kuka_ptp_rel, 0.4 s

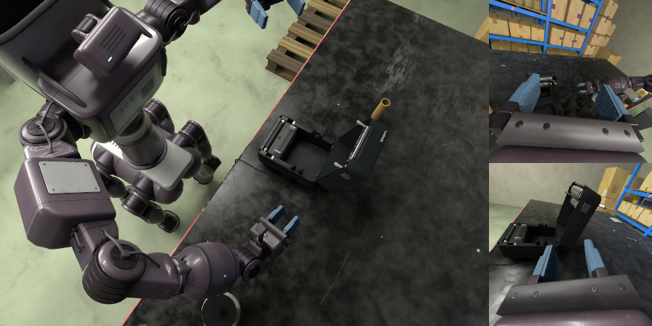R joints 106 48 -123 85 -112 -50 7, 712 -35 215, 20 98 -3, 91 -17 38, 45. L joints 15 83 45 143 74 -51 -131, 461 291 544, 89 -46 -7, -45 -89 12, 94. Torso joints 200. Camera 721 -280 1140, -20 32 -93, 84 54 0

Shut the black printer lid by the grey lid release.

R: PTP_REL {A1 -1.36, A2 -17.11, A3 0.32, A4 -25.80, A5 -1.63, A6 -11.10, A7 35.95}
L: PTP_REL {A1 0.01, A2 0.01, A3 0.01, A4 0.06, A5 -0.03, A6 -0.03, A7 0.07}
